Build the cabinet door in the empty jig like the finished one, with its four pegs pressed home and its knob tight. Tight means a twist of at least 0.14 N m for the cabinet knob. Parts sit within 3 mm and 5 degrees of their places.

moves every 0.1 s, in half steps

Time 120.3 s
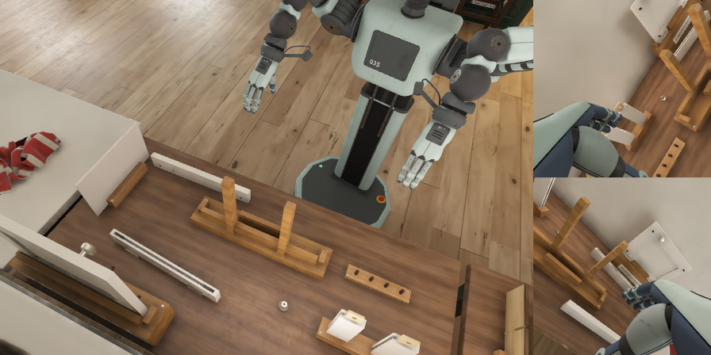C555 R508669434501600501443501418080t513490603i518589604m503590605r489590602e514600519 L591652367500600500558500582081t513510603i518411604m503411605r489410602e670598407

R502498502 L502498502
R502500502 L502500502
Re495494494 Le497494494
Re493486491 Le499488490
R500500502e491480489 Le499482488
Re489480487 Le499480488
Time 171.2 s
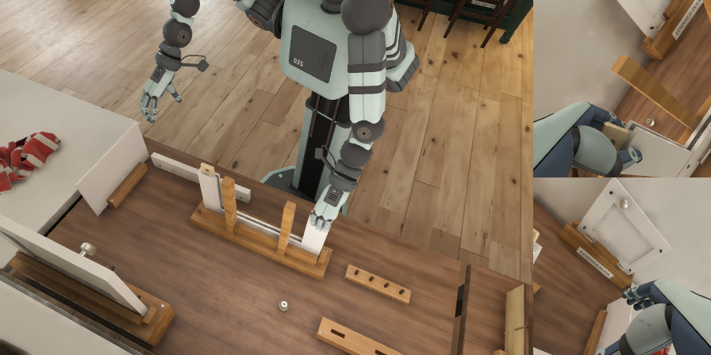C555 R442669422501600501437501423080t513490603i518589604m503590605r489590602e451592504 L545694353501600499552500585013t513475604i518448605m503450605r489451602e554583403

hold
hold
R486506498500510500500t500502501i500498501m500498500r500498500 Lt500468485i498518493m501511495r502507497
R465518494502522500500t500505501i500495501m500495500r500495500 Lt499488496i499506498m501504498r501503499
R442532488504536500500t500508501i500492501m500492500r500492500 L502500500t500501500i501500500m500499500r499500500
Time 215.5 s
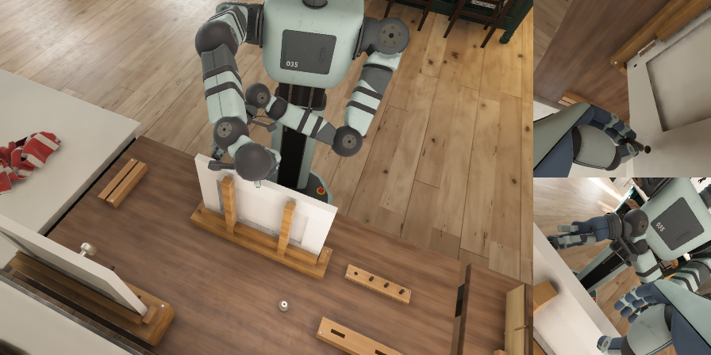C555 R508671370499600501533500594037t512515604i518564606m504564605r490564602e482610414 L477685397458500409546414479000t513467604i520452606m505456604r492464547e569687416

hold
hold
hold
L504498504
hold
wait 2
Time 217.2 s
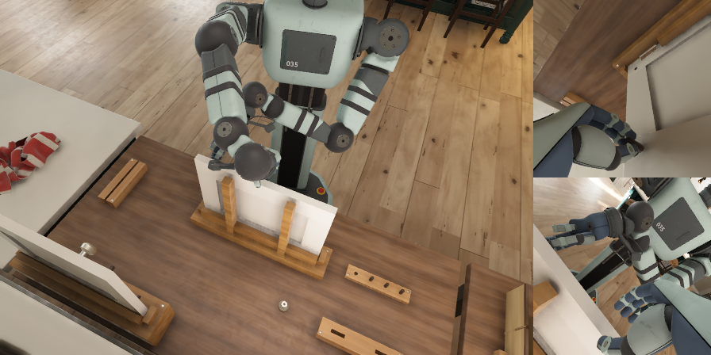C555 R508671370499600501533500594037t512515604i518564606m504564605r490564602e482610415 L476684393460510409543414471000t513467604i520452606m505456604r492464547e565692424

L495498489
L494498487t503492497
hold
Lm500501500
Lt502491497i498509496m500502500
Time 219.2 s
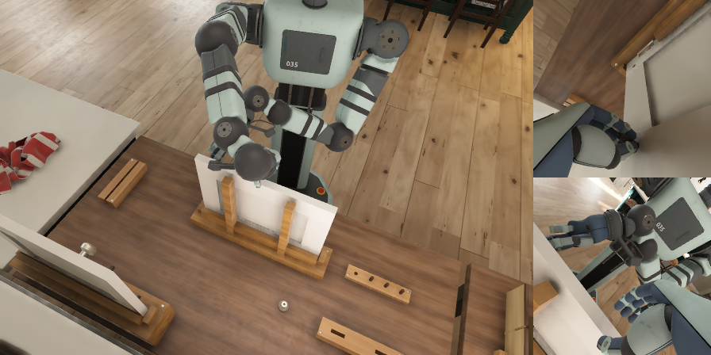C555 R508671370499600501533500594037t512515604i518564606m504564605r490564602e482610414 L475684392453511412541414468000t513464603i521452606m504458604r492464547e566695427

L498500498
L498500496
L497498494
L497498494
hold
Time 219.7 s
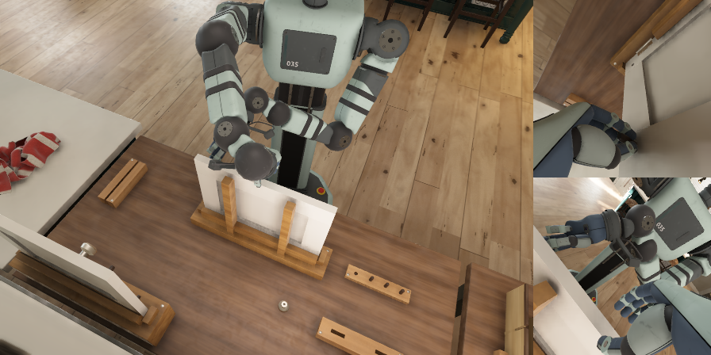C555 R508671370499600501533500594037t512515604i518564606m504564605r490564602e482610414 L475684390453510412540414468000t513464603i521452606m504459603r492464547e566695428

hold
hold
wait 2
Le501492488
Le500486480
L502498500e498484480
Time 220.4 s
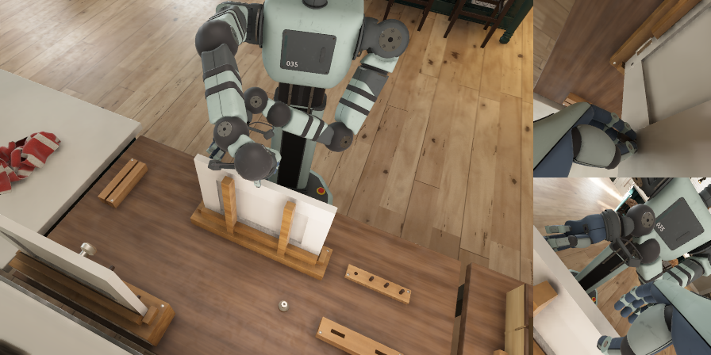C555 R508671370499600501533500594037t512515604i518564606m504564605r490564602e482610415 L474684390453510412540414468000t513464603i521452606m504458603r492464547e566694426

Le496484480
Le493480477
Le493476473
Le495474472
Le497470470
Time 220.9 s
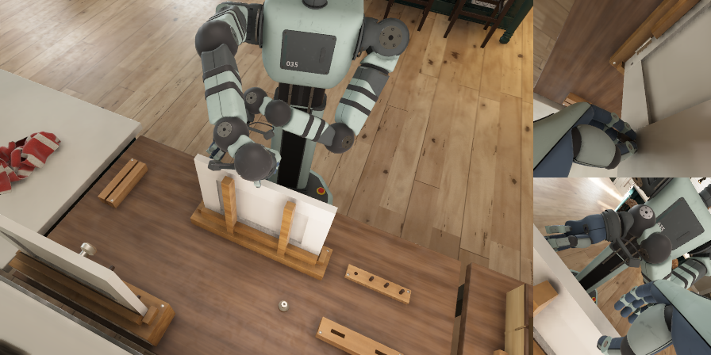C555 R508671370499600501533500594037t512515604i518564606m504564605r490564602e482610415 L474684390453510412540414468000t513464603i521452606m504458603r492464547e564688420

L502498500500500502500e500462464
Le502456460
Le501446458
Le503440455
Le503430455
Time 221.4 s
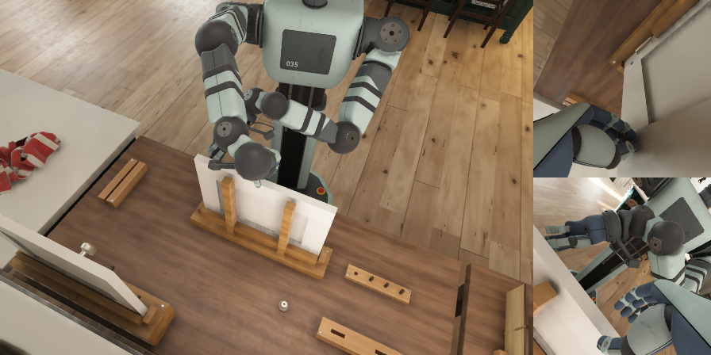C555 R508671370499600501533500594037t512515604i518564606m504564605r490564602e482610415 L474684390452510413541414468000t514464603i521452606m504458604r492464547e564676409

Le503424457
L502498500e503442472
L502498500504500498500e497472488
L502496500508500497500
L500496498510502497500
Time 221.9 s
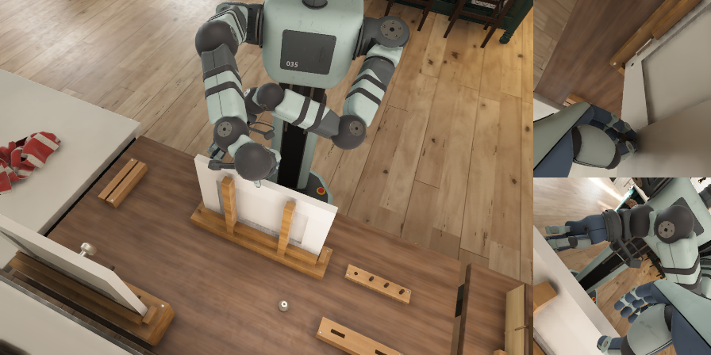C555 R508671370499600501533500594037t512515604i518564606m504564605r490564602e482610415 L475684390453513413539415466000t513464603i521452606m504458604r492464547e563665404

L500496498510502497500
L502496498508502497500
L500498496506502497500
L497498494
L497498494502500500500
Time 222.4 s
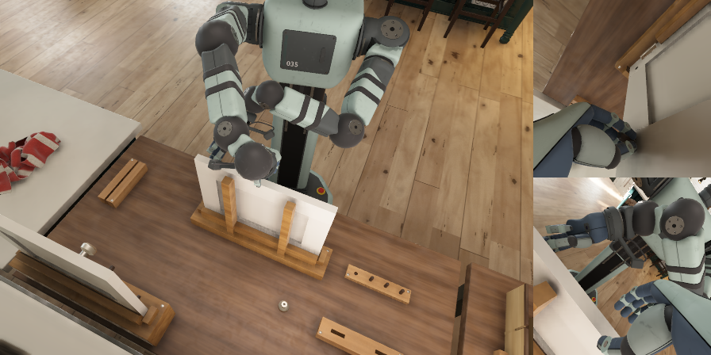C555 R508671371499600501533500594037t512515604i518564606m504564605r490564602e482610415 L475684390451519415536416460000t514463603i521451606m504458604r492464547e562664404

hold
hold
Lm500503499
L500500498t500497499i498505498m500499500r500500502
Lt499506501i499500499m501493501r500502505
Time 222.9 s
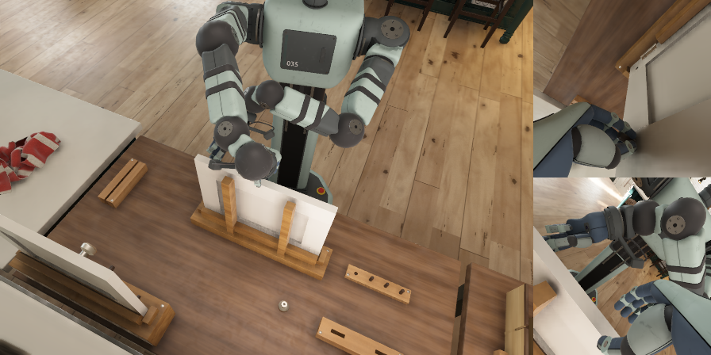C555 R508671370499600501533500594037t512515604i518564606m504564605r490564602e482611414 L475684390451520415536416460000t514463603i521450606m504457604r492464548e562664404

L500500500t499511501i499497499m501490501r500503506
Lt499512502m501490502r500502506
L500498502t499513502i499499500m501491502r500500504
L503498506t499513503i499499500
L503500510t499513502m500499500
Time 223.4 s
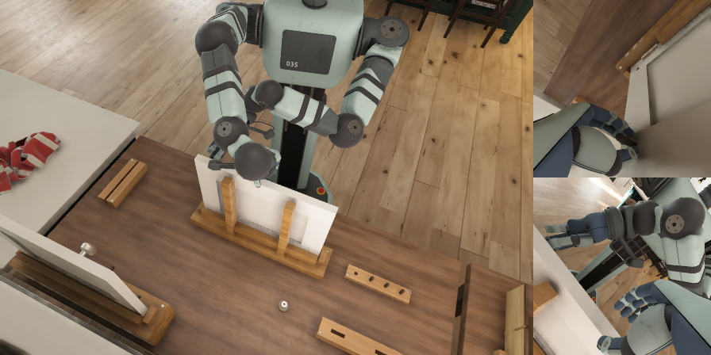C555 R508671370499600501533500594037t512515604i518564606m504564605r490564602e482610415 L475684391452520415536416460014t513472604i520447605m506445606r492466555e562664404

L503504512t499511502i500501500m500501500
L504502514t499508501i500501500m500502500
L503500512t500500501
Lt500495500
Lt501494499
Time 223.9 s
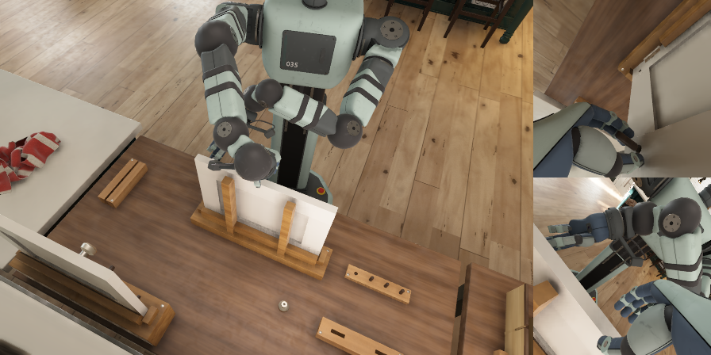C555 R508671370499600501533500594037t512515604i518564606m504564605r490564602e482610415 L475685393452520415536416460019t512479605i520448605m506447606r492466555e562665404

Lt500495499
hold
Lt500495500i500503500m500504500
Lt500495500i500505500m500506500
Lt500495500i500505500m500506500
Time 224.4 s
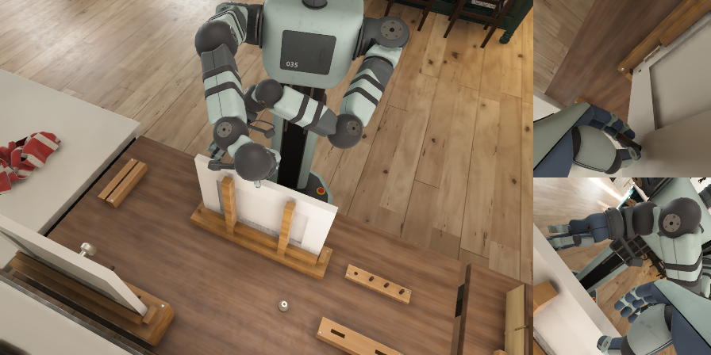C555 R508671370499600501533500594037t512515604i518564606m504564605r490564602e482610415 L475685393451520415536416459007t512471605i520451605m506451606r492466555e562665405

Lt500495500i500505500m500506500
Lt500498500i500506500m500506500
Lt501496498i500502499m499502498
Lt501491497i499503498m499503497r500500498
Lt502486495i499504497m499503497
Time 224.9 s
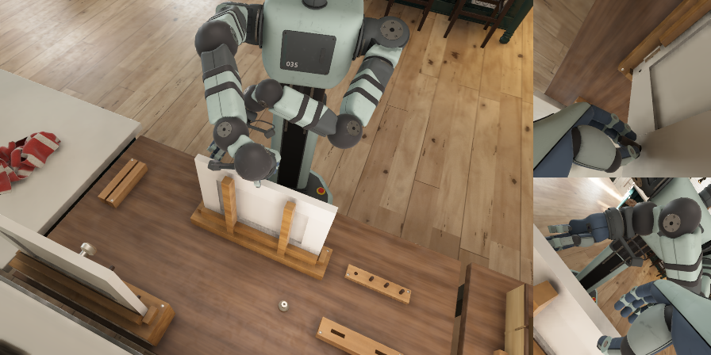C555 R508671370499600501533500594037t512515604i518564606m504564605r490564602e482610415 L475685393451520415536416459003t513470604i520453606m505455605r492466555e562665405

Lt501488496r500500497
Li498507498m500503499
Li498508497r500500498
Lt502492497i497509497r500500498
hold
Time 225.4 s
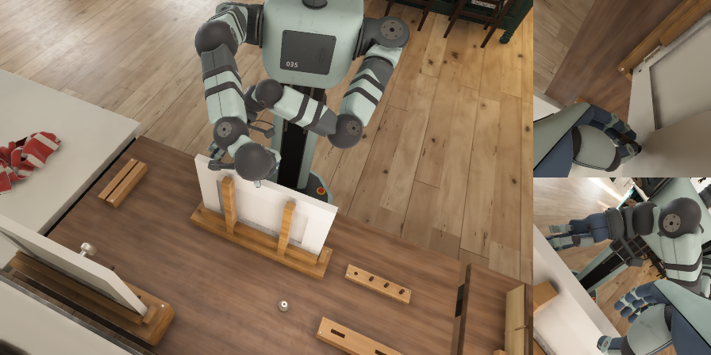C555 R508671370499600501533500594037t512515604i518564606m504564605r490564602e482610415 L475685393451520415536416460000t512467604i520452606m505457604r492466551e562665405

Lt502491497r500500498
hold
Lr500499498
hold
L507498505500502504500m501500500r500499498
L515500510504504514500
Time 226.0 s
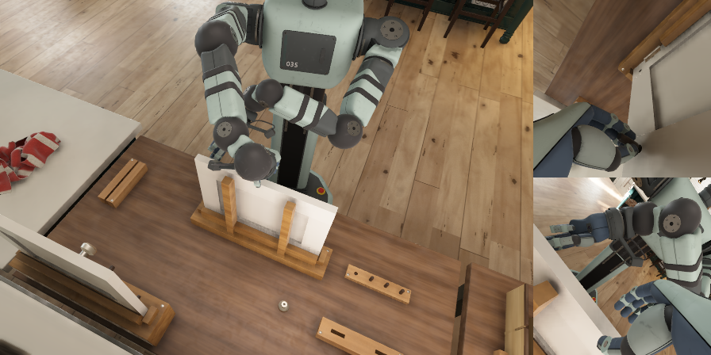C555 R508671370499600501533500594037t512515604i518564606m504564605r490564602e482610415 L475685393451520415537417459000t512467604i520452606m505457604r492465548e562665404

L524500513507508523500
L532500517507510529500
L540502516500518518500t501491497i499509497r500499499
L548506513485532496500
L555512504473542477500i498510496
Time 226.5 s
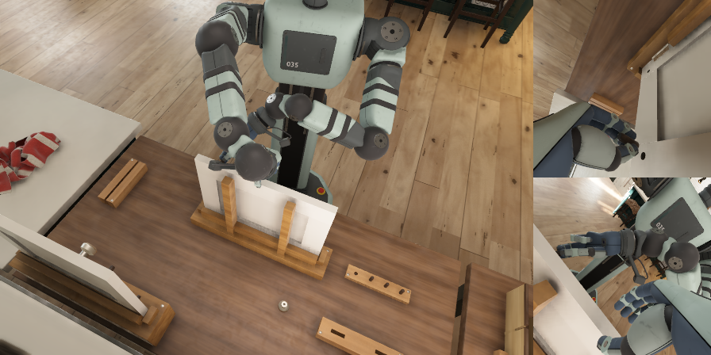C555 R508671370499600501533500594037t512515604i518564606m504564605r490564602e482610415 L484686396436512424541422453000t513467604i521452606m506457604r492464547e582672401

L561524491466546468500e571480486
L570534478466546466500e580482491
L579540467466544464500e584482495
L588544460466542462500e582480499
L592546458466542462500i498509497m500500501e581480505
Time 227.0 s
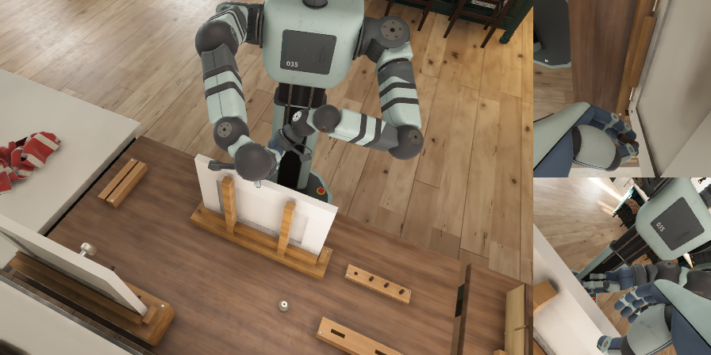C555 R508671370499600501533500594037t512515604i518564606m504564605r490564602e482610415 L502695390414516451497404473000t513467604i520452606m506457604r492464546e603667399

L596548455466542462500e580478509
L599548453465542460500e574478514
L601546452465542458500i497510496e566476515
L603544450465540458500e560476517
R498500504 L603544450467540457500e552480518
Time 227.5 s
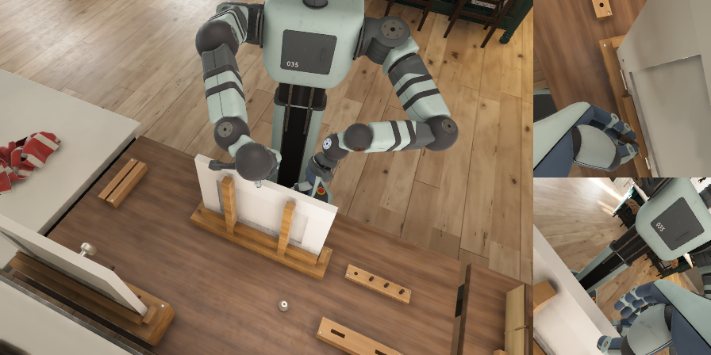C555 R508671370499600501533500594037t512515604i518564606m504564605r490564602e482610415 L529709377410537476459410513000t513467604i520452606m506457605r492464546e623661402

L603542448467540455500e546480517
L599538447469540455500e540484516
L595536447469540455500
L589536448469540455500
L585534446469540455500
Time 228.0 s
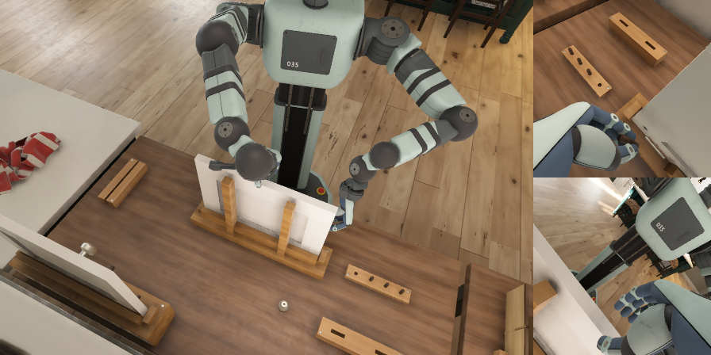C555 R508671370499600501533500594037t512515604i518564606m504564605r490564602e482610415 L555721363425566492441440554000t513467604i520452606m505457605r492464546e633656407

L577532447471540453500
L569530448471540453500
L559528449471540453500
L553530454473540453500e500506502
L542528459473540453500e498508500
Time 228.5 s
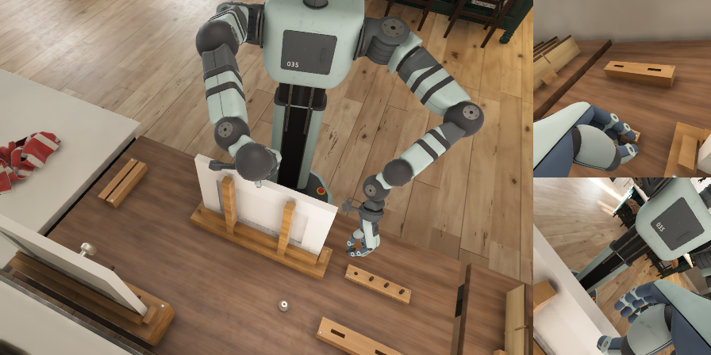C555 R508671370499600501533500594037t512515604i518564606m504564605r490564602e482610415 L574730348456590493451483586000t513467604i520452606m505457605r492464546e636655408

L532530466475542453500m500498500e494506497
L521528473475540455500
L514526480477538456500
L505526489482532464500
L500528498487522477500
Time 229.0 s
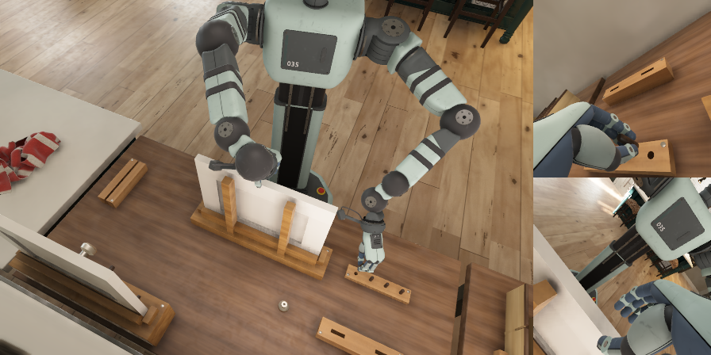C555 R508671370499600501533500594037t512515604i518564606m504564605r490564602e482610415 L581738341489598482484516597000t512467604i520452606m505456605r492464546e633655407

L498532502493512489500
L498532502497504494500
L498524502
hold
hold
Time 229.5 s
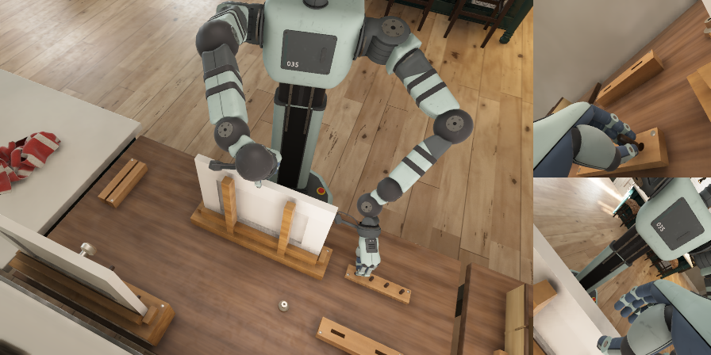C555 R508671370499600501533500594037t512515604i518564606m504564605r490564602e482610415 L581745341494598479490520597000t512467604i520452606m505456605r492464546e630658406

L498498504
hold
L496500502
L492500503
L492502505
L494504505
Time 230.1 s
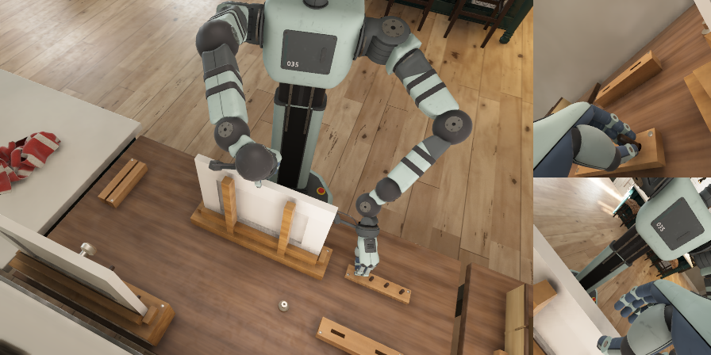C555 R508671370499600501533500594037t512515604i518564606m504564605r490564602e482610415 L580746341494598479489520597000t512467604i520452606m505456605r492464546e629658405

L498506504
L498506502
L498506502
hold
hold
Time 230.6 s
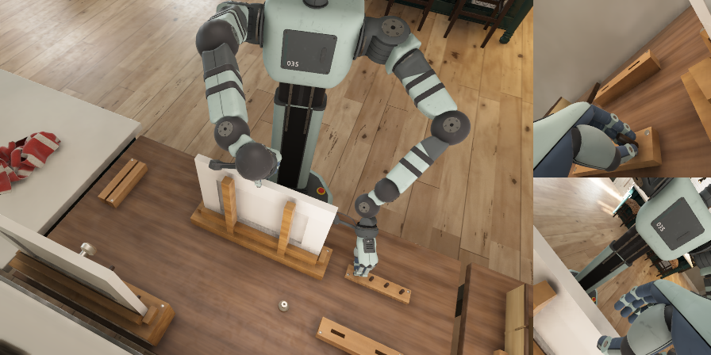C555 R508671370499600501533500594037t512515604i518564606m504564605r490564602e482610415 L580747341494598479489520597000t512467604i520452606m505456604r492464546e629659405

L500500502
L500498502
hold
L502500500
L502504500
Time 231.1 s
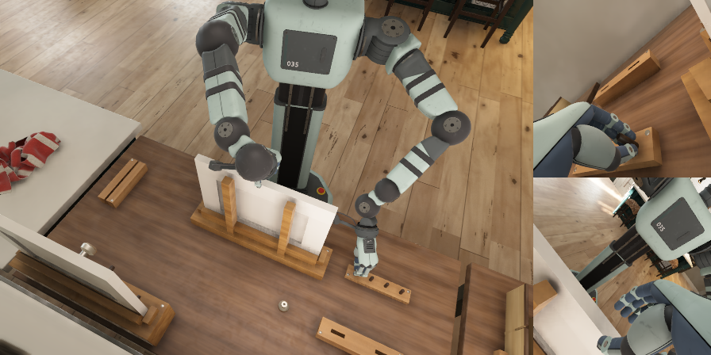C555 R508671370499600501533500594037t512515604i518564606m504564605r490564602e482610415 L580747341494598479490520597000t512467604i520452606m505456605r492464546e629659405

L500506500
hold
L498502502
hold
hold
L498500502t501496499i499505498m500501500
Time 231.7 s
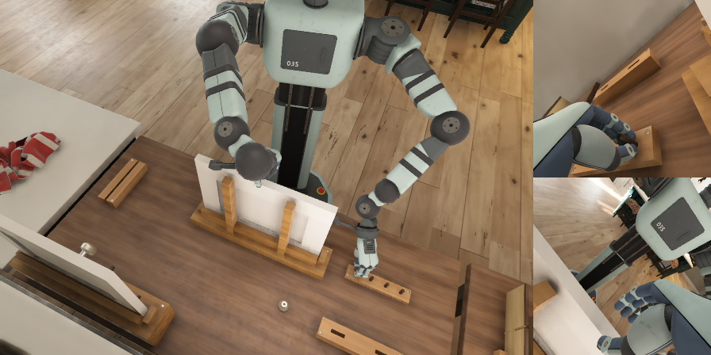C555 R508671370499600501533500594037t512515604i518564606m504564605r490564602e482610415 L580747341494598479489520597000t512466604i520452606m505456605r492464546e628659405

L498498502t500501500i500501500m500501500
Li500499500m500499500
Lt500501500
Lt500501500i499500499m500498500
Lt500502500i499500499m500497500
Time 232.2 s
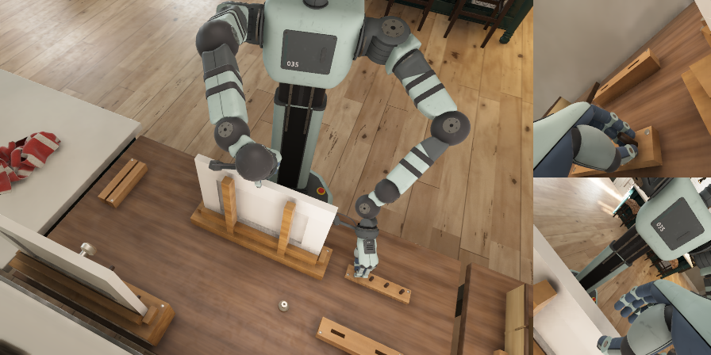C555 R508671370499600501533500594037t512515604i518564606m504564605r490564602e482610415 L580747341494598479490520597003t512467604i520449606m505455604r492464546e629659405

Lt500507500i499496499m500493500
Lt500511500i500494499m500488500r500501504
L500498502504500500500t501512501m500489501r500503505
L500498502506500499500t501511501i501498500m500495501r500502506
L498498500510500497500t501509501r500501505
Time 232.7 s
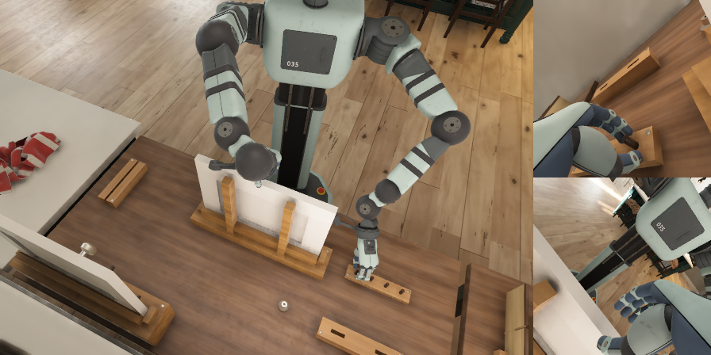C555 R508671370499600501533500594037t512515604i518564606m504564605r490564602e482610415 L580747341494598482489517598021t513477604i520444605m505443605r492467552e628659405

L496498500512500497500t500508501m500501500r500500504e492506497
L498496498514500496500t500506501i500501500m500501500
L500496500514500496500t500503501
L498494498514500496500t500498500
L498494498514500496500t500494500
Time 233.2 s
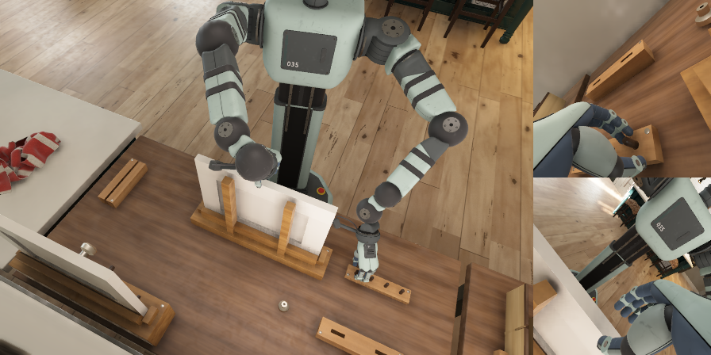C555 R508671370499600501533500594037t512515604i518564606m504564605r490564602e482610415 L580747340497600495490505599025t513482605i520445605m505445605r492467555e626659404

L498494498510500497500
L498494500508500497500t499496500
hold
Lt500499500
hold
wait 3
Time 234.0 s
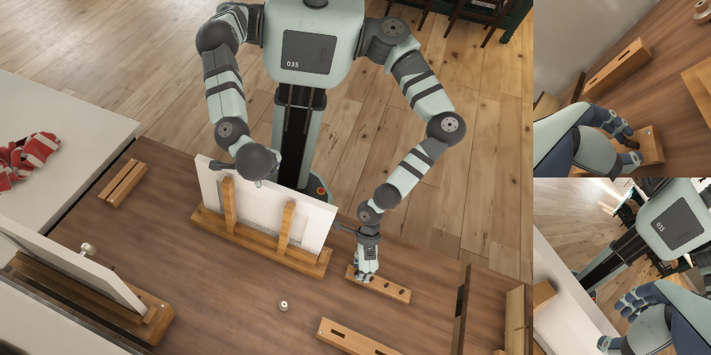C555 R508671370499600501533500594037t512515604i518564606m504564605r490564602e482610415 L580746340499600500490500600020t513477605i520445605m505445605r492467555e624658402

L496498500
hold
hold
hold
Lt500496500i500502500m500504500
Lt500495500i500504500m500505500
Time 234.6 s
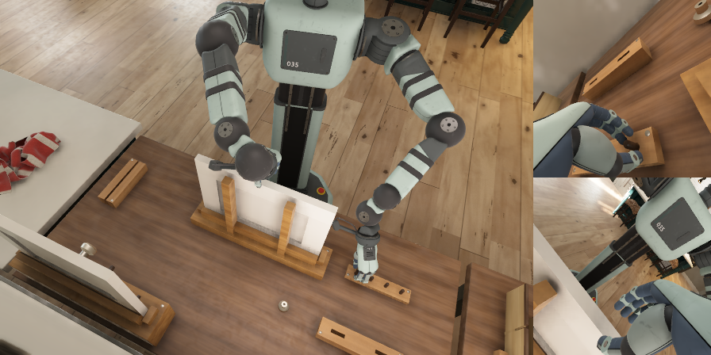C555 R508671370499600501533500594037t512515604i518564606m504564605r490564602e482610415 L580746340499600500490500600018t513476605i520445605m505445605r492467555e624658402

Lt500495500m500505500
Lt500495500i500504500m500505500
Lt500495500i500504500m500505500
Lt500495500i500504500m500505500
Lt500495500i500504500m500505500
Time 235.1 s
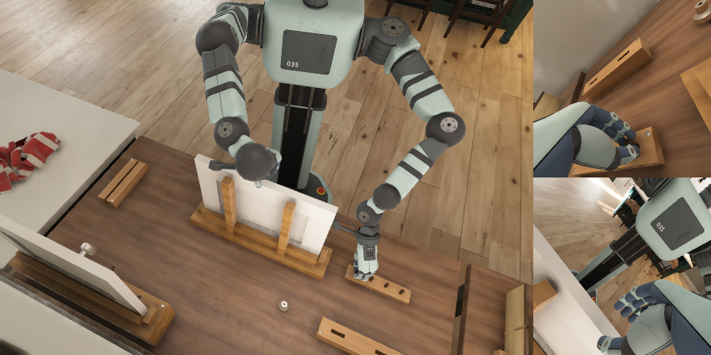C555 R508671370499600501533500594037t512515604i518564606m504564605r490564602e482610415 L580746340499600500490500600004t513469605i520451605m505454606r492467555e624658402

Lt500499499i500502500m500501499
Lt500494498i499502499m500502498
Lt501489496i499504498m500504497r500500498
Lt501486495i498505498m500506497
Lr500500497
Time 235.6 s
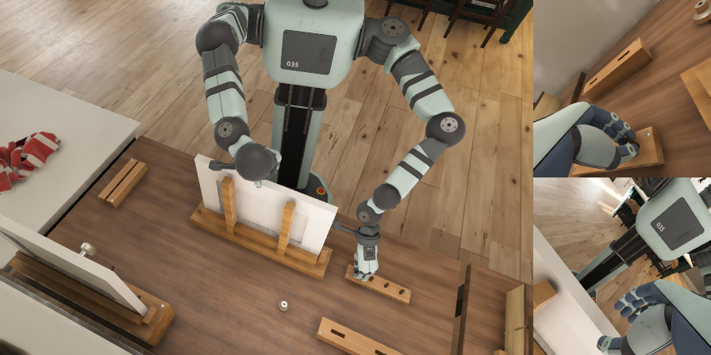C555 R508671370499600501533500594037t512515604i518564606m504564605r490564602e482610415 L580746340499600500490500600002t513467604i520452605m506454605r492466553e624658402

Li499506498
Lr500500498
L498496502r500500498
L498482502
L498466504500502498500t501489496r500500498
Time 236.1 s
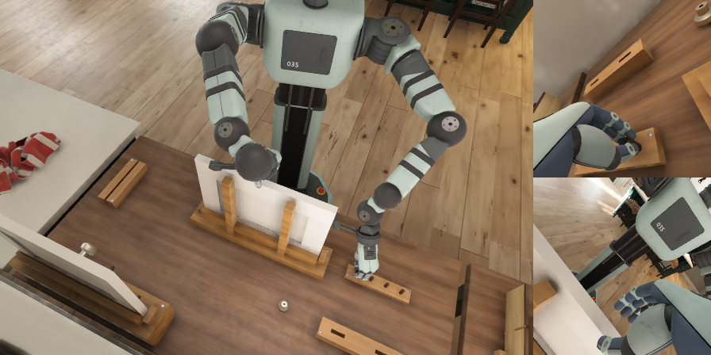C555 R508671370499600501533500594037t512515604i518564606m504564605r490564602e482610415 L580744340499600500490500600000t513466604i521451605m506456604r492466550e624657402

L495462509499510490500
L492468519498524480500i498508497m499503499r500499498
L482470538496538468500
L472468555494546462500
L461466569492552463500t501493498i498507498m500499501r500499499e495480494
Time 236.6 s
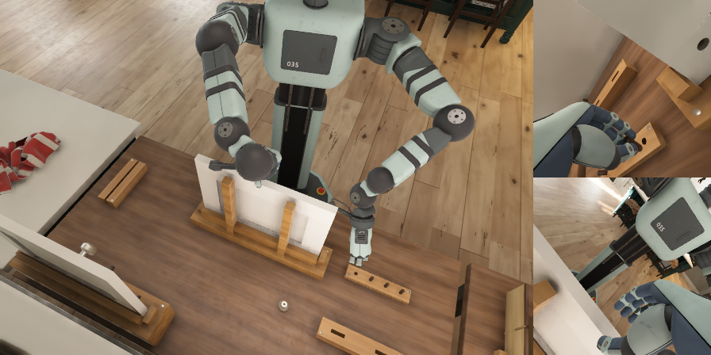C555 R508671370499600501533500594037t512515604i518564606m504564605r490564602e482610415 L576735348522597492521503598000t512466604i521451605m504458604r492465548e625650401

L454466576488556463500
L444464579486558465500t502493498
L432460578486558467500i498507497r500499499
L424456577485560470500e456484481
L418454574483560472500e445488478
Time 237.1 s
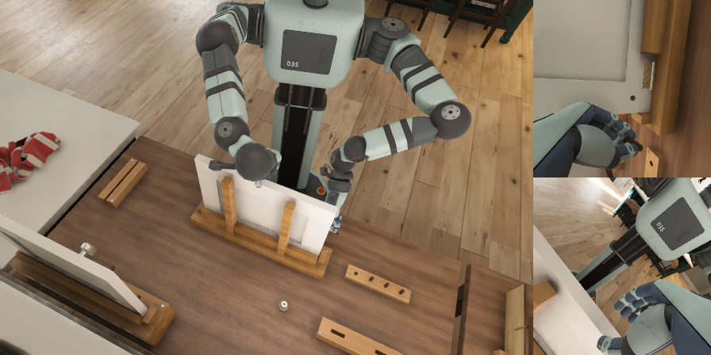C555 R508671370499600501533500594037t512515604i518564606m504564605r490564602e482610415 L561725368537584462569502572000t512466604i520451605m505457604r492464547e619645397

L411452568483560472500e427490476
R498498504500500500500 L402448563481562472500e413488478
L396446560479562474500e405484482
L394444556479562476500e408470486
L389442553477560478500e409460494
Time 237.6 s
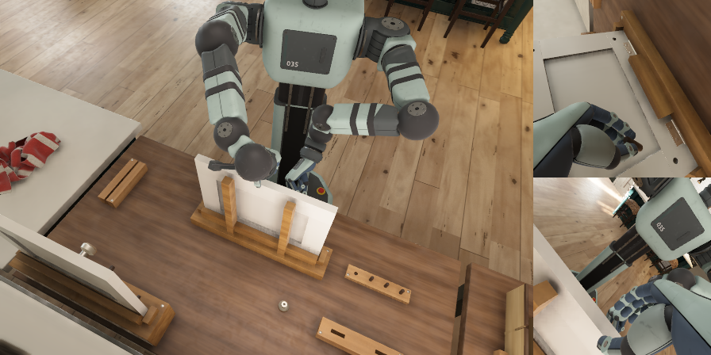C555 R508671370499600501533499594037t512515604i518564606m504564605r490564602e482610415 L534711382523566429597491523000t512466604i520451605m505457604r492464547e597641392

L389442551477558478500e414452502
L389442551476556481500e422446509
L389442551474556483500i498508497m501499500e435442513
L389444549472556483500t503491497i498509497e439438517
L388446547470554483500t503490496i498510496e442440523
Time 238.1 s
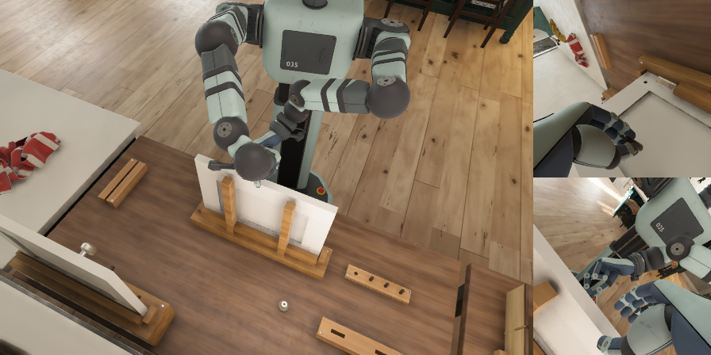C555 R508671370499600501533499594037t512515604i518564606m504564605r490564602e482610415 L503695394490544411594474477000t513466604i520451605m505457604r492464547e576627395

L390448546464552484500m500500501e439446529
L394452544460550484500t502490496e439448535
L413464530458544489500e451454534
L437476511459536493500e463460530
L462486488473520497500e482474518
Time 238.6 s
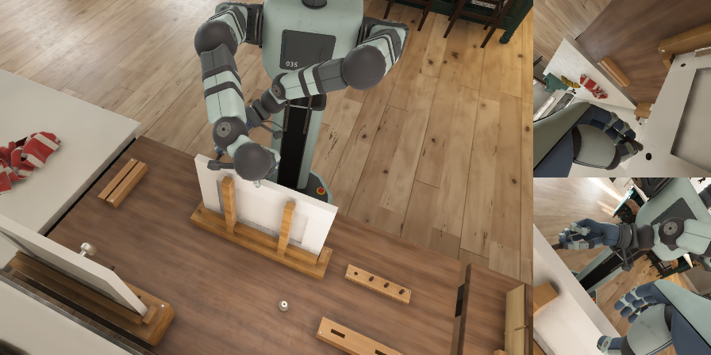C555 R507671370499600501533499594037t512515604i518564606m504564605r490564602e482610415 L480686401460517410577453457000t513465604i520451605m505457605r492464547e561615404

L481494476490508499500t502492497m500499500
L494498481t502494498i498508497m500498500
hold
Lm500498501
hold
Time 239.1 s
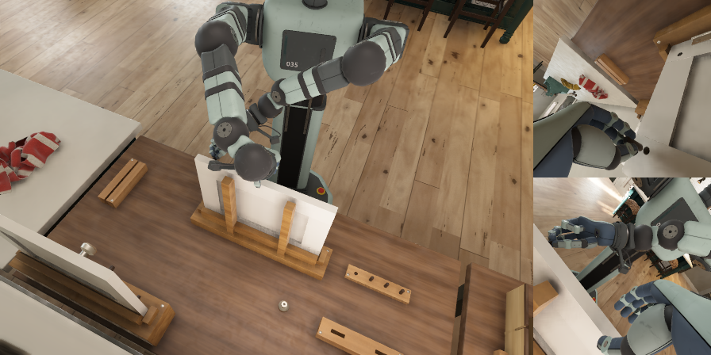C555 R508671370499600501533499594037t512515604i518564606m504564605r490564602e482610415 L477685397457513411575451456000t513466604i520451605m505457604r492464547e560613405

hold
hold
L504500504
hold
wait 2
L500500496
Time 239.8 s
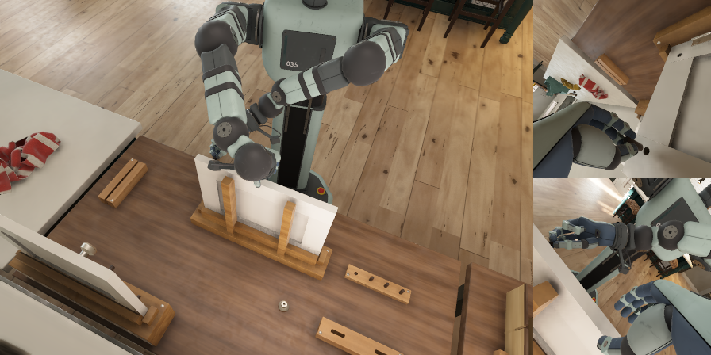C555 R508671370499600501533499594037t512515604i518564606m504564605r490564602e482610415 L477685398457514411575451456000t513466604i520451605m505457604r492464547e560613405

L497500488
L494498487
L497498488
L497498492
L497498492
